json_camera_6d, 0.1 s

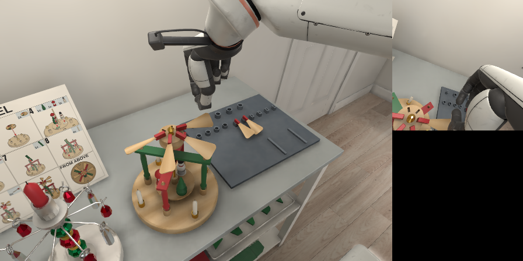R 7 -72 588, 0 73 69, -21 -67 71, 2, tips 25 50 155, 25 84 157, 9 62 105, -14 57 94, -30 56 85. Base. Camera 644, 1 -73 -68
{"arm": {"position": [0.007, -0.072, 0.588], "rotation": [-0.978, 0.144, -0.154, -0.211, -0.673, 0.709], "gripper": 0.002, "thumb": [0.025, 0.050, 0.155], "index": [0.025, 0.084, 0.157], "middle": [0.009, 0.062, 0.105], "ring": [-0.014, 0.057, 0.094], "little": [-0.030, 0.056, 0.085]}, "base": [0.000, 0.000, 0.000]}

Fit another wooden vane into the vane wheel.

{"arm": {"position": [0.030, -0.089, 0.616], "rotation": [-0.999, 0.032, -0.034, -0.047, -0.686, 0.726], "gripper": 0.002, "thumb": [0.025, 0.050, 0.155], "index": [0.025, 0.084, 0.157], "middle": [0.009, 0.062, 0.105], "ring": [-0.014, 0.057, 0.094], "little": [-0.030, 0.056, 0.085]}, "base": [0.000, 0.000, 0.000]}
